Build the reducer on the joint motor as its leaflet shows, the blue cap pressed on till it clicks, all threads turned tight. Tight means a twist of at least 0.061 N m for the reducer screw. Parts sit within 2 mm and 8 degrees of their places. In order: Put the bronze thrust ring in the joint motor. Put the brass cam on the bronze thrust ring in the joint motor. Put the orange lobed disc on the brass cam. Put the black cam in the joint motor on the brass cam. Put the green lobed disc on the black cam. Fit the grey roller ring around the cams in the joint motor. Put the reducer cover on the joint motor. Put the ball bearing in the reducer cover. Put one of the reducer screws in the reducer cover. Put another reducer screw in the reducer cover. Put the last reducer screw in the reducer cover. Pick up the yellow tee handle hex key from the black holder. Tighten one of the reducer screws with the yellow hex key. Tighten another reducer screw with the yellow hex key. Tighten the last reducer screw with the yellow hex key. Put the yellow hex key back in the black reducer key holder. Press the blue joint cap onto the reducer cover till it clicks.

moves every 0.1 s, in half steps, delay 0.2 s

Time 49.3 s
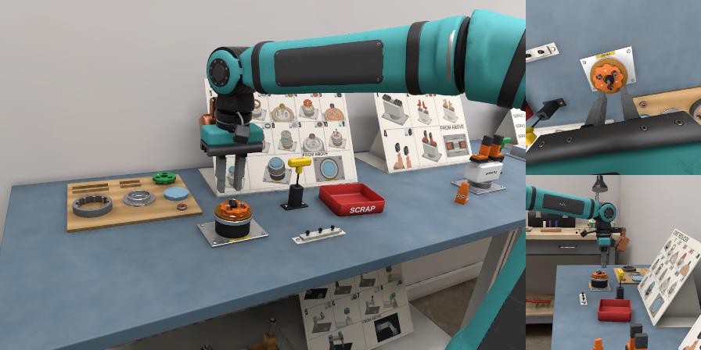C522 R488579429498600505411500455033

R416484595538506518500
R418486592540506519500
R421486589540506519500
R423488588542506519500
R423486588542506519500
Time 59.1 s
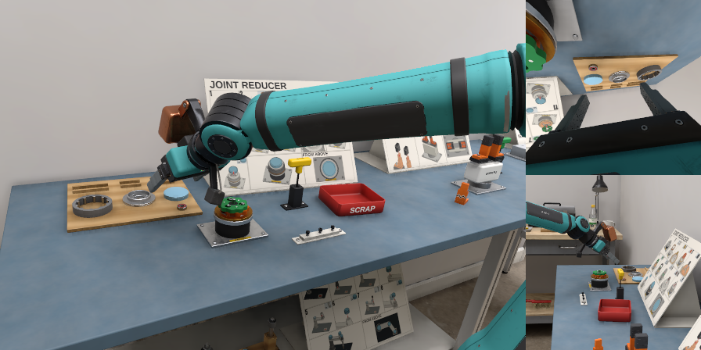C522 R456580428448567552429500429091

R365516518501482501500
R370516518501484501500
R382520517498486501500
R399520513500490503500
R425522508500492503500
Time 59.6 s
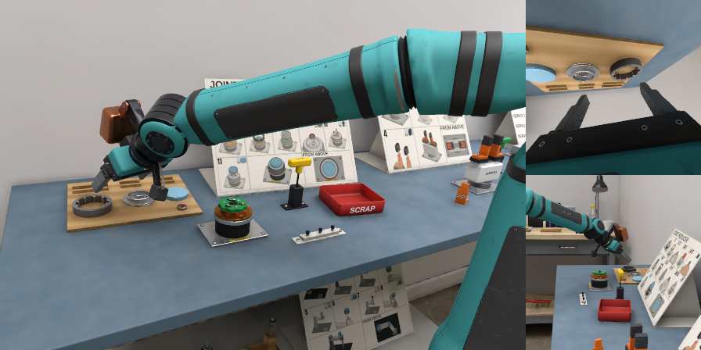C522 R428585432442567546438500422091

R451520505
R475516504
R491508502
R498502501500500500500
hold
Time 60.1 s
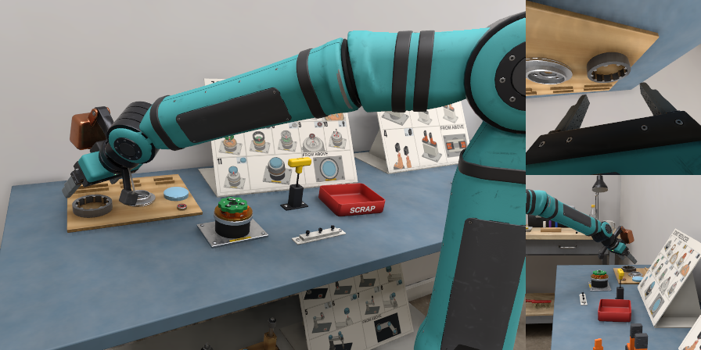C522 R417589433440567544441500419091

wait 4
R504496499
hold
hold
R503510500
R503522500
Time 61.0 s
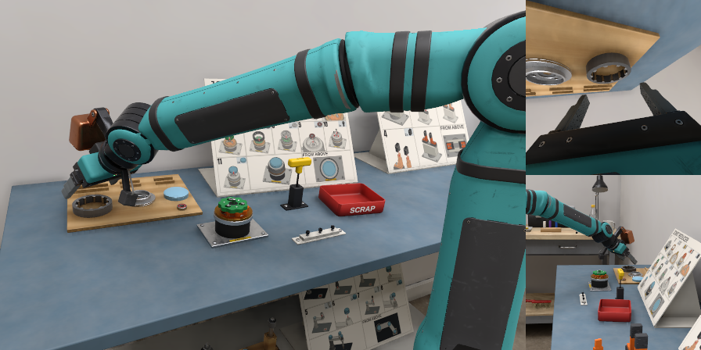C522 R417589434440567544441500419091

R503530500
R504530499
R504524499
R503520498
R502518499
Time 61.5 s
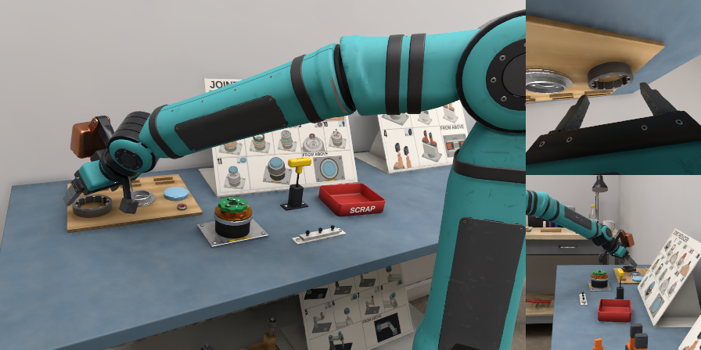C522 R417595434440567544441500420091

R502516499
R503510500
hold
hold
R502498499
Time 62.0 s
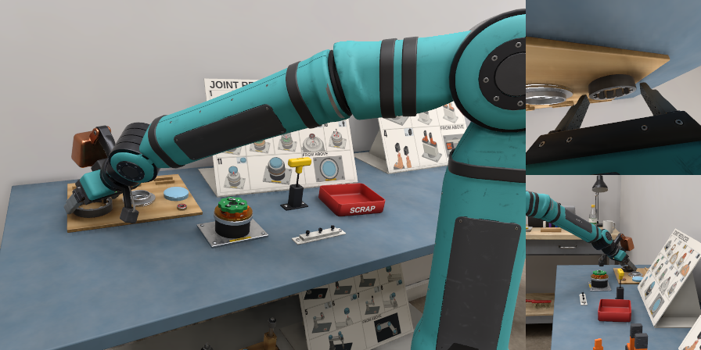C522 R417598434440567544441500419091

R502498499500500500460
R502498499500500500460
R502496499500500500460
R502496499500500500490
R502492499500500500490
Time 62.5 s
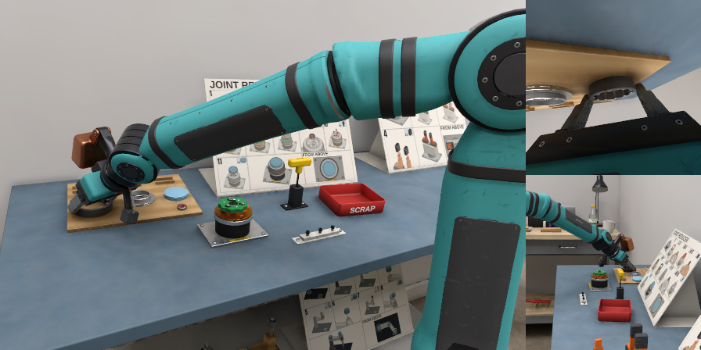C522 R417598434440567544441500420077

R503482500500500500490
R509466498
R518446497
R542434494501502502500
R572432489
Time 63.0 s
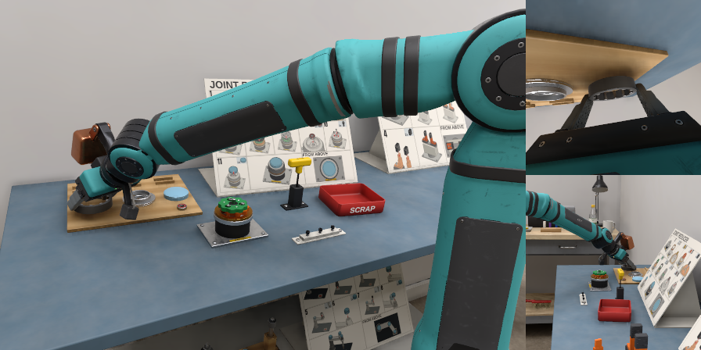C522 R418594434440567544441500420077

R602442487500504500500
R620454483500506500500
R630466483500508500500
R633474483500508500500
R636478482500508500500
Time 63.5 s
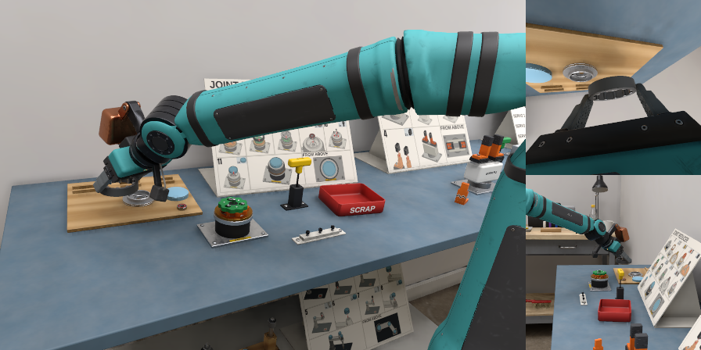C522 R437583431441567546438500421077

R636480481500508500500
R635480482500508500500
R634480482499508498500
R632482482500508497500
R627484481
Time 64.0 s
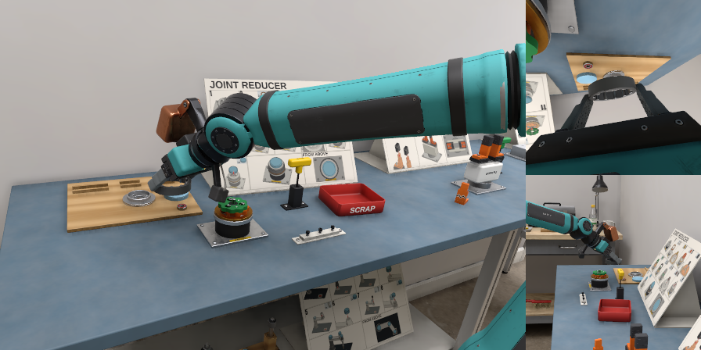C522 R466579427444566549434499425077

R616488482501506499500
R600496485
R577504489500504500500
R553510492
R530510494
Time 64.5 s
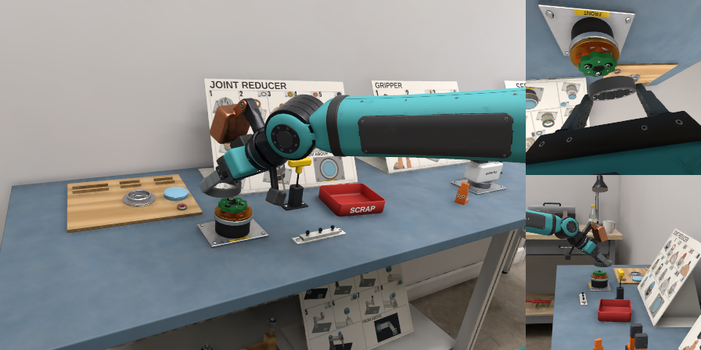C522 R489578424446566551431500427077

R514508498
hold
hold
hold
hold
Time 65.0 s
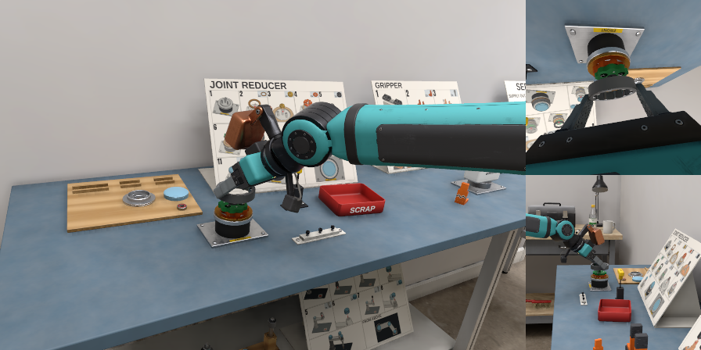C522 R493579424446567551431500428077

hold
R499498499
hold
hold
R499498499
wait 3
R500508500
R499516499500502500500
R500524497
R500526497
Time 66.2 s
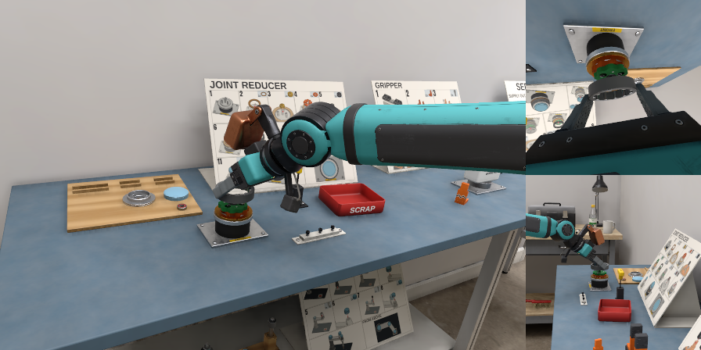C522 R492580424446567551431500428077

R501528499
R500526500
R500522500
R501518499
hold
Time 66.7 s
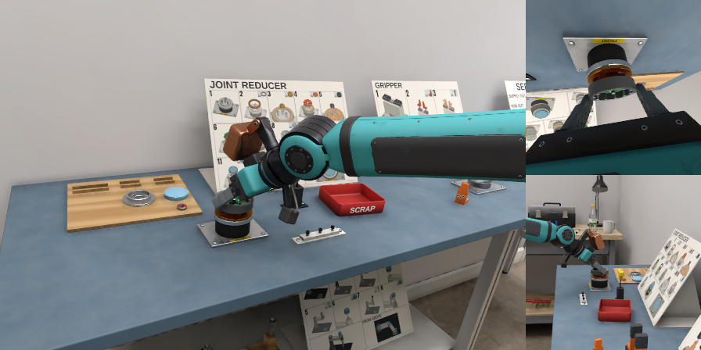C522 R492586424447567552430500428077

hold
hold
R499500499500500500511
hold
hold
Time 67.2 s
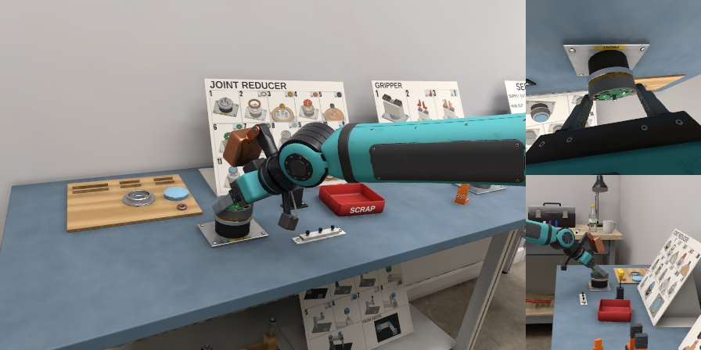C522 R492588424447567552430500428078

hold
R501496499
R501488499
R501478499
R500462500
R496450501
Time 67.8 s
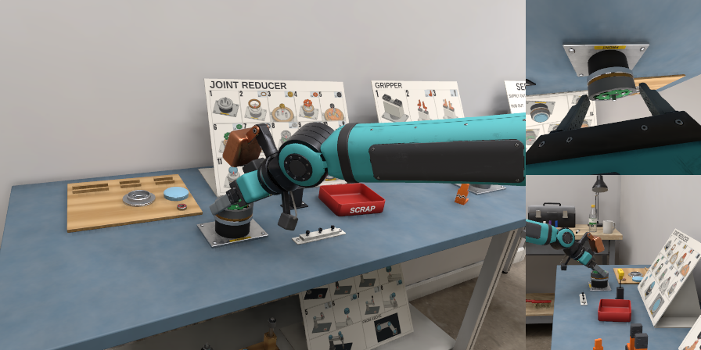C522 R492587424447567552430500428088

R469452514500496500500
R436462529500492500476
R403484543500486500500
R385502550500480500500
R378514553500476500500
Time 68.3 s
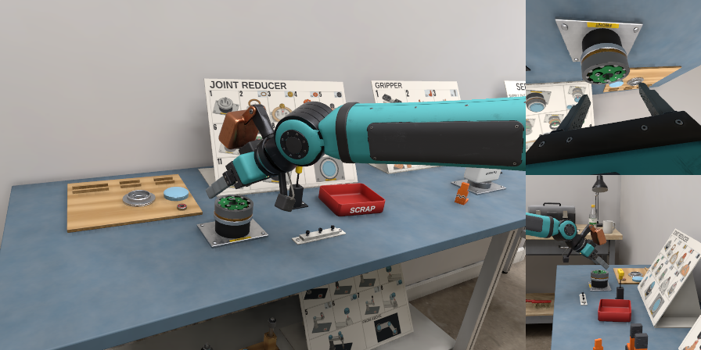C522 R486579426445567550432500426066

R379518552501474502500
R381520552501474502500
R381520551501474502500
R385520550501476502500
R390522546501478502500
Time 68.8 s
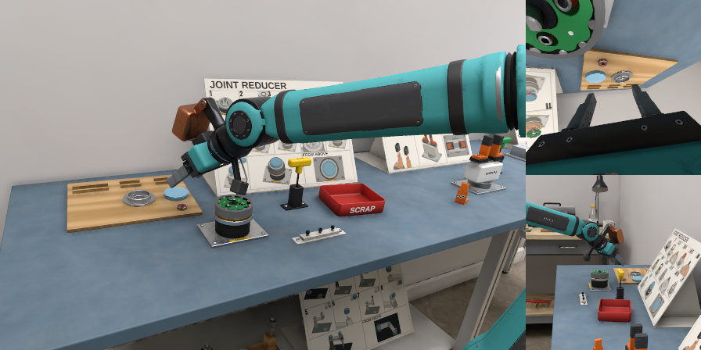C522 R458582439437567539448500415064

R405522540501482502500
R424524531501486502500
R446522522501490502500
R467520515
R485514507
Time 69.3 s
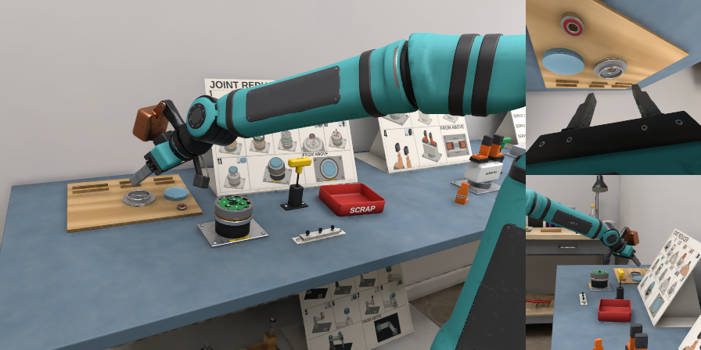C522 R440587447433567531458500409064

R496506502
hold
hold
R502512499
R502524499
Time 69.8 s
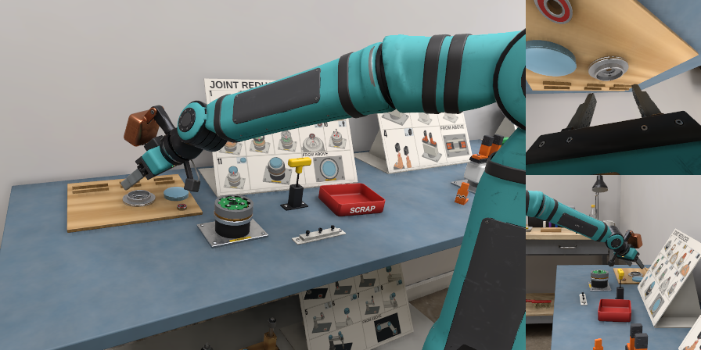C522 R436590448432567530460500408064

R502532499
R502530499
R502524499
R502520499
R502512499
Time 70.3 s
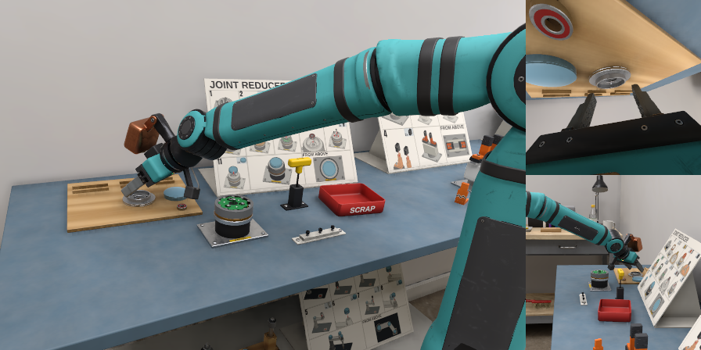C522 R436595448432567530460500408064

hold
hold
hold
R502498499500500500460
R502498499500500500460
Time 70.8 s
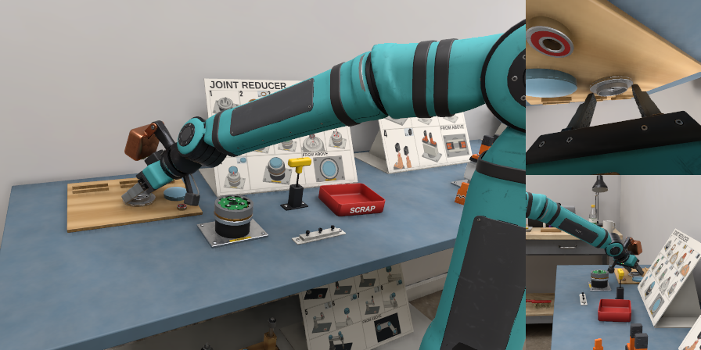C522 R436598448432567530460500408064

R502496499500500500460
R502496499500500500490
R502492499500500500490
R502482499500500500490
R504464498
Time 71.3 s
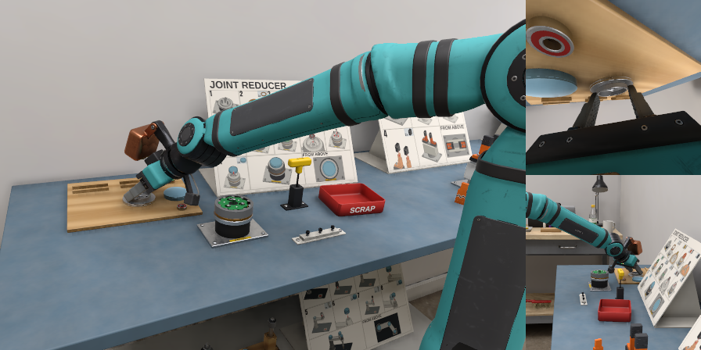C522 R436598448432567530460500408051

R507444497
R522424490500506500500
R544410481500514500500
R569412469500524500500
R596428459500530500500
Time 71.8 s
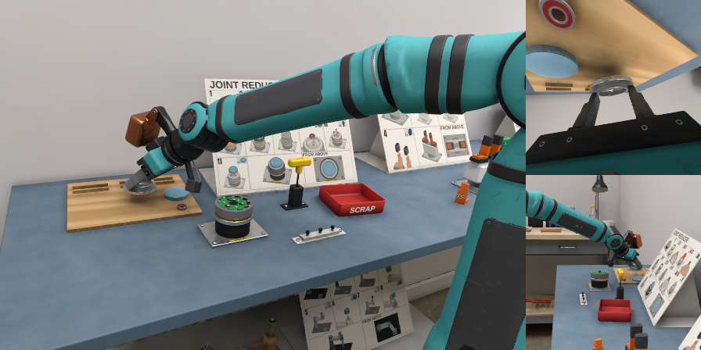C522 R441584446433567533456500410051

R613452453500534500500
R623472450500538500500
R626486447500538500500
R628490444500538500500
R626492446500538500500
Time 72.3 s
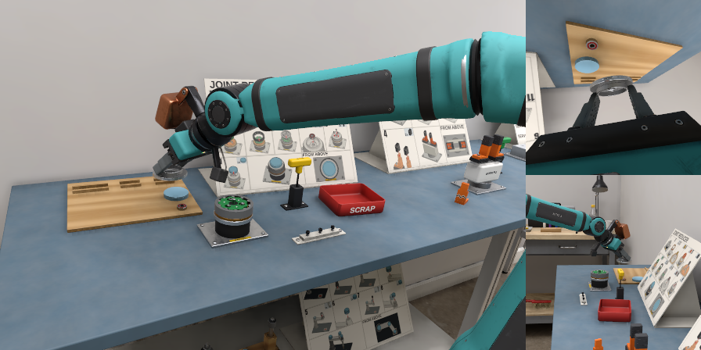C522 R462576437442567547437500423051

R621494446500536500500
R610500451501530499500
R595506459500524497500
R573512467498516499500
R550516477
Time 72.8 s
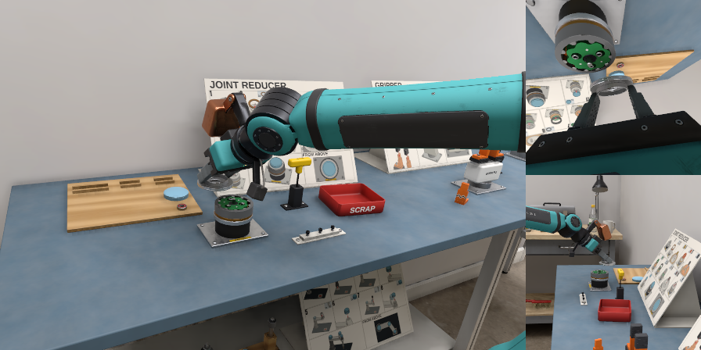C522 R486576427455566560420500440051

R528516485500504500500
hold
R503504495
hold
hold
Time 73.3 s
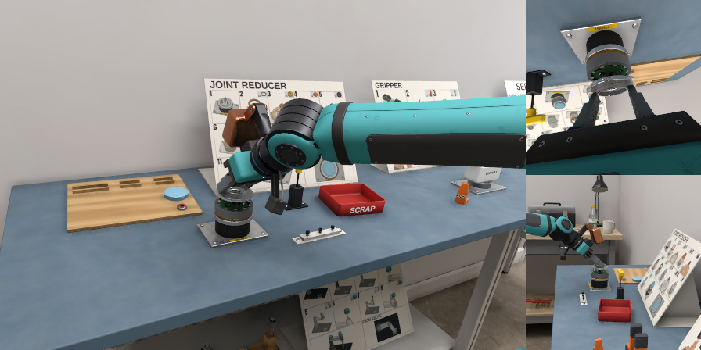C522 R493578424457567561418500443051

hold
R500508500
R500518500500498500500
R500522500
R498518499
hold
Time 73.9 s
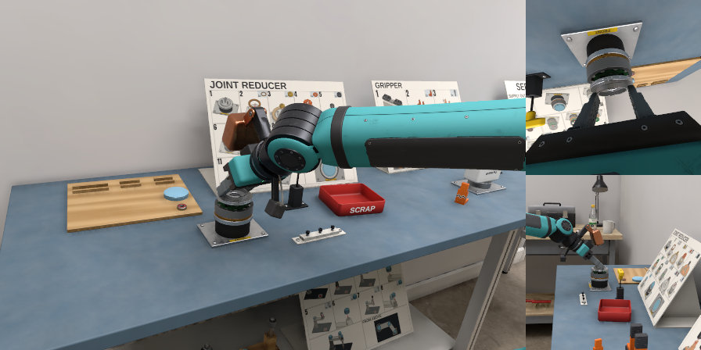C522 R492581424457567561418500443051

hold
R501500498
hold
hold
R501498498500500500510
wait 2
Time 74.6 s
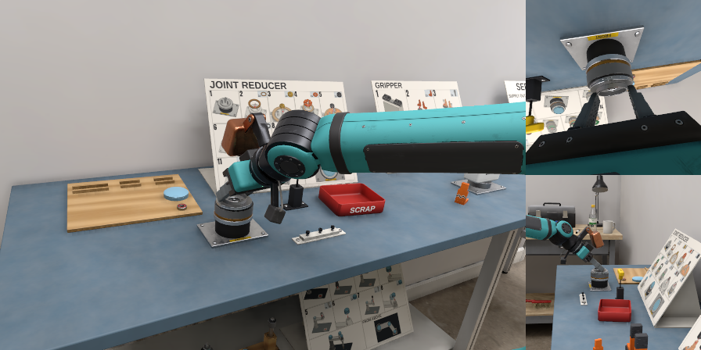C522 R492583424457567561418500442051

hold
R501496498
R501490498
R500482500
R500474500
R484470508498500499500
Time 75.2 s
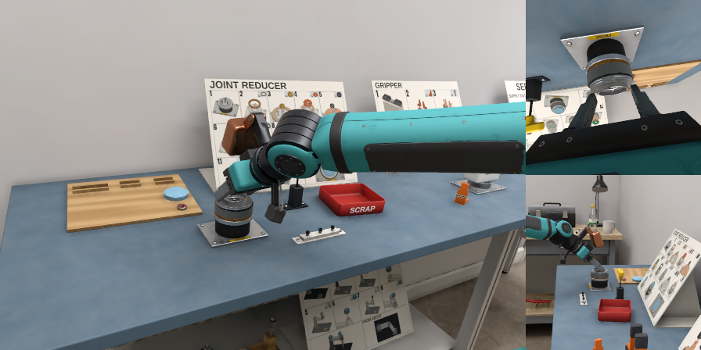C522 R493582424457567561418500442061

R458472524497500498500
R426484543493500495474
R401502560490500493500
R392520566489500492500
R394536567487500491500
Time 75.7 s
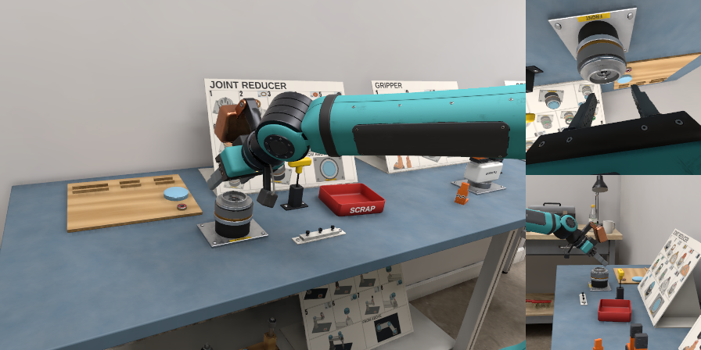C522 R485577428458569559418500442044

R408548557489500492500
R428558542492500494500
R454556527495500497500
R476546513
R492530504
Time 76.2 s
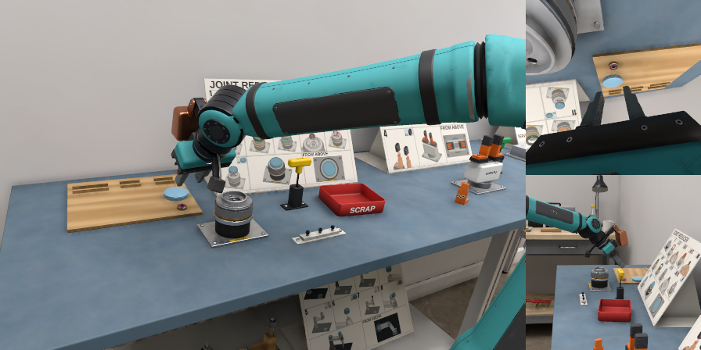C522 R465587441463576553418500442035

R500516500
hold
hold
hold
hold
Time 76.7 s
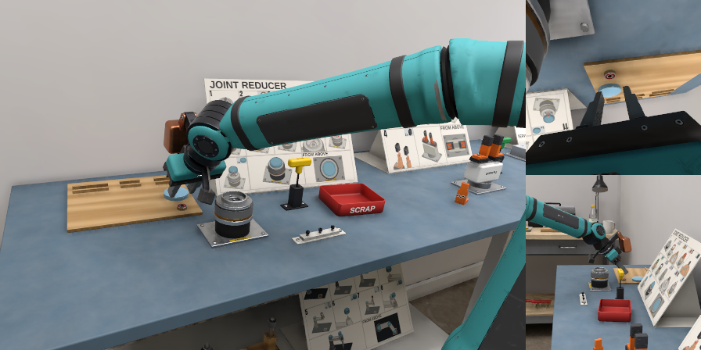C522 R463592442463577552418500442035

R500508500
R500520500
R500528500
R501528498
R501522498
R503518500
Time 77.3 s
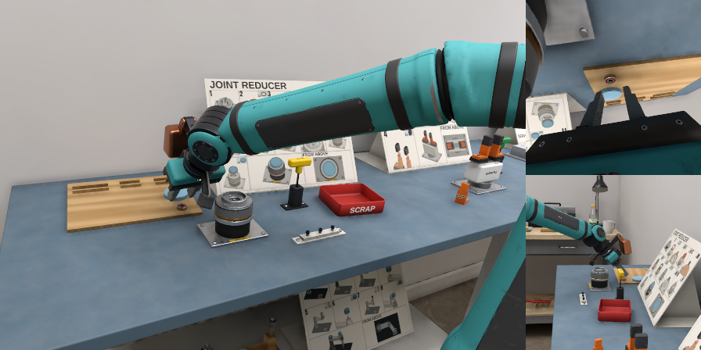C522 R463596442463577552418500442035

hold
hold
hold
R501498498500500500465
hold
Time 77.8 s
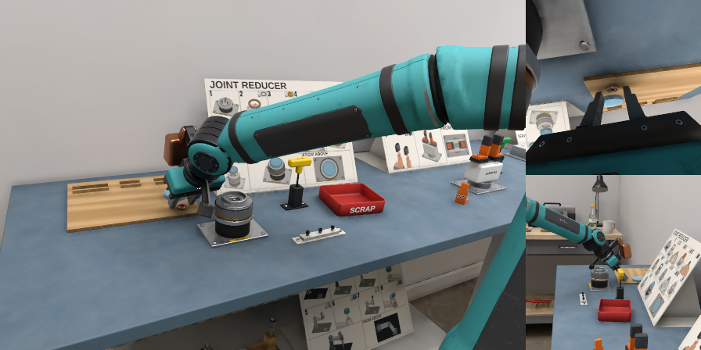C522 R463599442463577552418500442035

hold
hold
R501496498
R501488498
R501476498
R505454496
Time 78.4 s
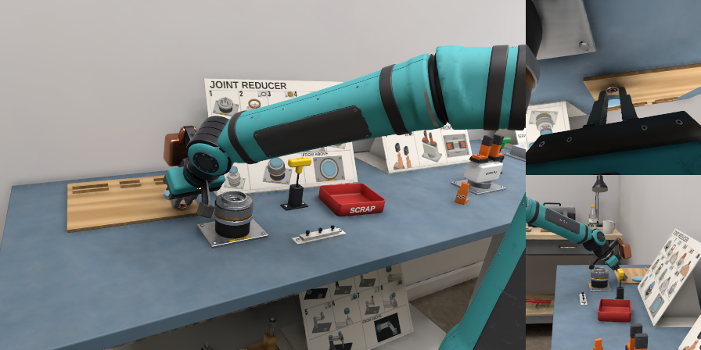C522 R463599442463577552418500442021

R511434495
R525414486
R543406474500498500500
R569414458
R588432445
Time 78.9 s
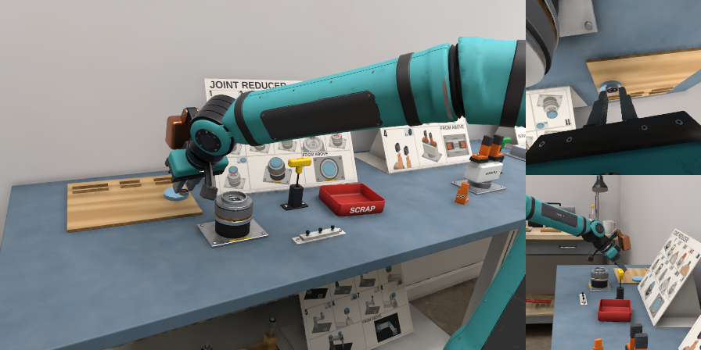C522 R466585440463577552418500442021

R600456439500498500500
R600476439
R590492444
R574500453
R554508467
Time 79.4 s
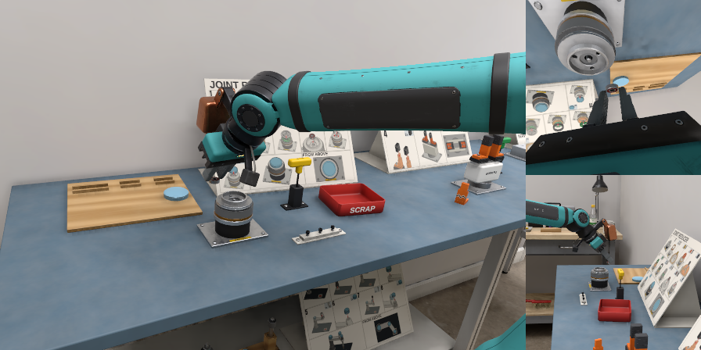C522 R485576428462576552419500441021

R535512479
R517512490
R506506495
hold
hold
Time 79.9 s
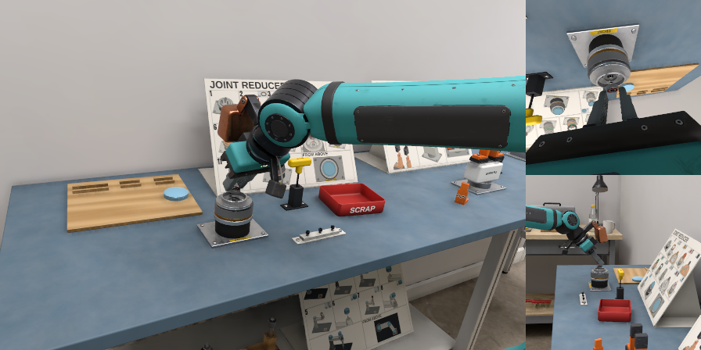C522 R492578424462577552419500441021

hold
R500504500
R498510499
R498516499
R500518497
R501516498
R501512498
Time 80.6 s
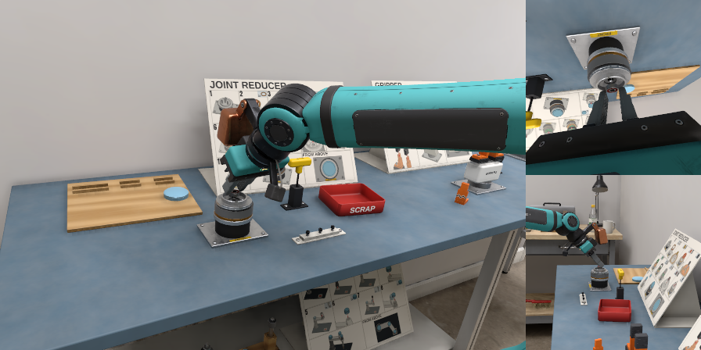C522 R492580424462577552419500441021

R500508500
hold
R501500498
hold
hold
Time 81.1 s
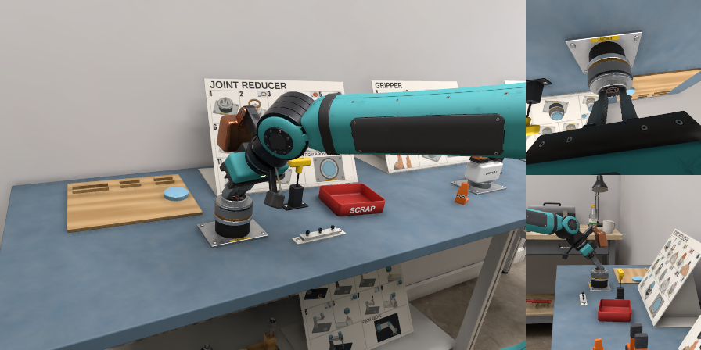C522 R492583424462577552419500441021

R501498498500500500510
R501498498500500500503
R501490498
R501476498
R516468499497498498500
R544468497489494492500
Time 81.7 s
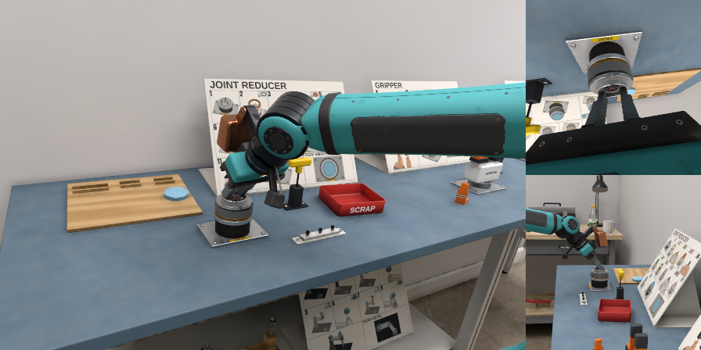C522 R492582424462577552419500441024

R571480495482490484500
R584494491474486478500
R585506488470484474500
R581512488466484472500
R578516488466484472500
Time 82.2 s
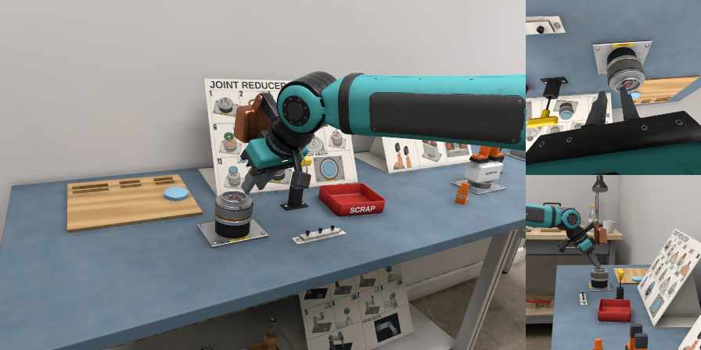C522 R505578423468587538424500435024

R579518490467484468500
R580522490468484467500
R580528489469484466500
R577538490471484467500
R568550491474486469500
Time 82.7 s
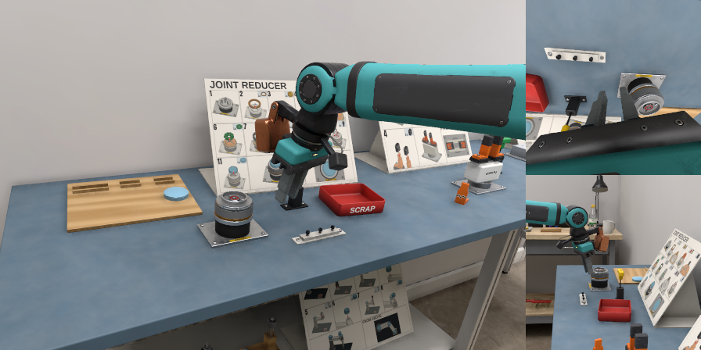C522 R522583421485598513432500427024

R553552493480490475500
R533546496
R517534499
hold
hold
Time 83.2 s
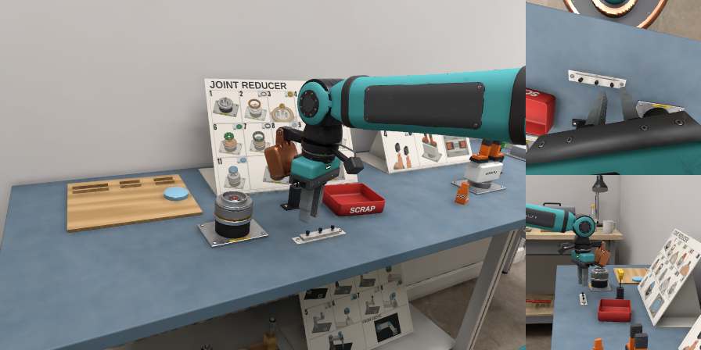C522 R532593420499600500437500422024

hold
R502498499500498500500
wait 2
R500498497500500500500
R500500497
R500510497
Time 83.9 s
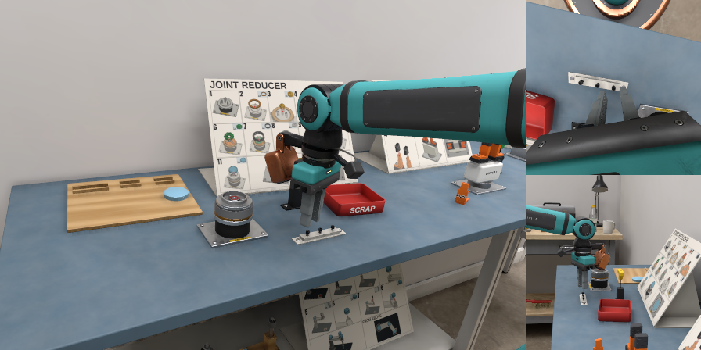C522 R532593420500600500438500422024

R500520500
R500524500
R502522499
R502518499
R502514499
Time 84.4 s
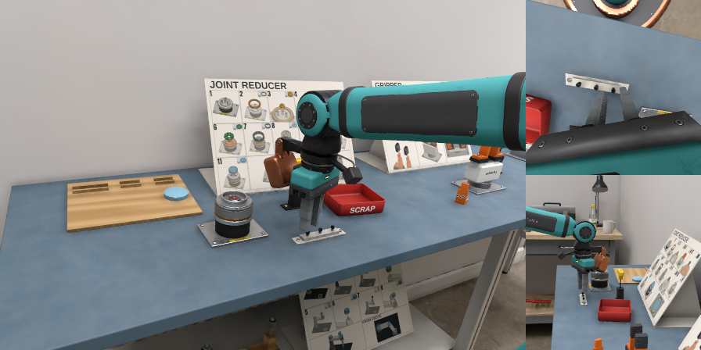C522 R532597420500600500438500422024

hold
hold
hold
R500500497500500500476
hold
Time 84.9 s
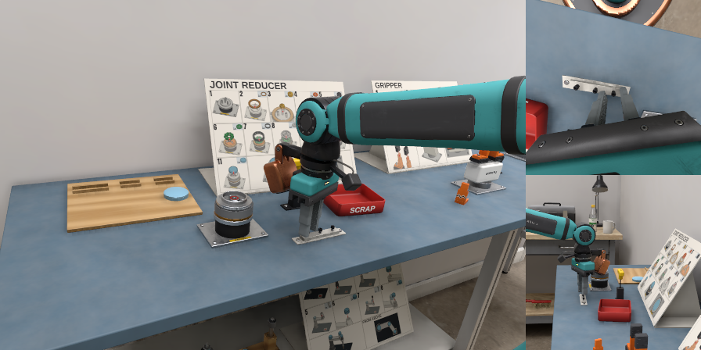C522 R532599420500600500438500422024

hold
R500498500
R500492500
R500478500
R499460498
R497444500
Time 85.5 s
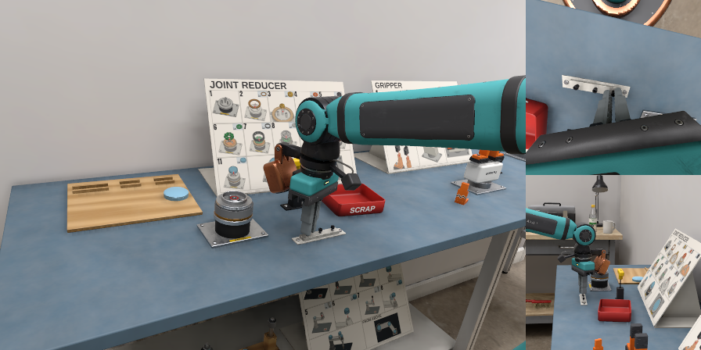C522 R532598420500600500438500422007

R486430501500502500500
R470416504500508500500
R445416508500512500500
R419426512500516500500
R400446515500518500500
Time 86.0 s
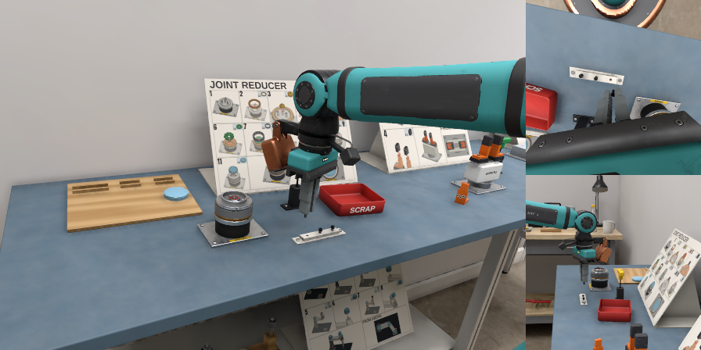C522 R528584421500600500435500424007

R387464515500518500500
R385478516499518501500
R390488514499518501500
R401496514499516501500
R416502510501512501500
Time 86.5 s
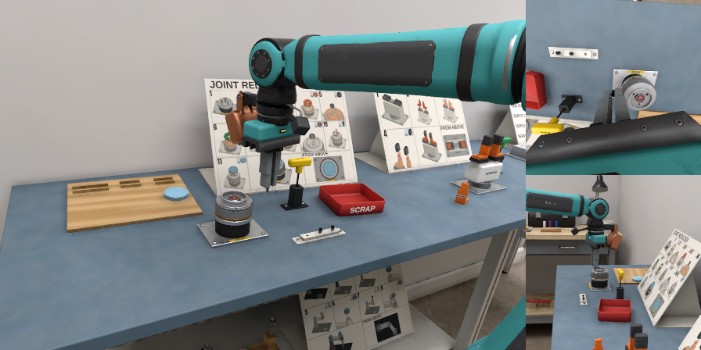C522 R505576424501600500425500433007

R437508506
R459512505
R477512502499502502500
hold
R498502499
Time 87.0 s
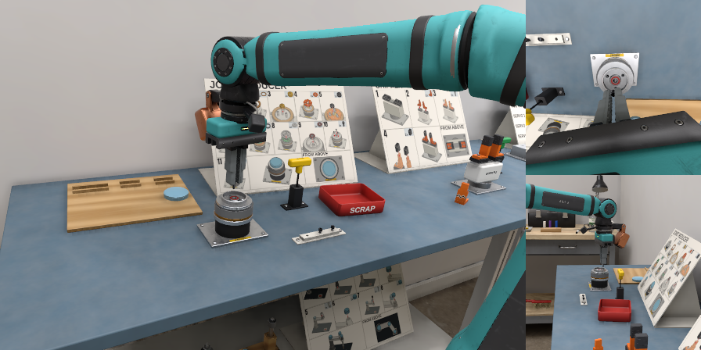C522 R492578426500600500422500437007

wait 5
R503498500
hold
hold
hold
R502504497
R501510496
R501514496
